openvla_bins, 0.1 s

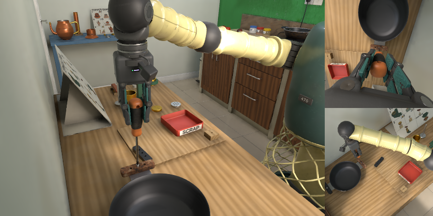R -65 11 584, -1 88 48, -96 12 -24, 31. Base. Camera 531, 0 -89 -46

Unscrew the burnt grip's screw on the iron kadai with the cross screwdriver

128 128 128 128 97 111 0 128 128 128
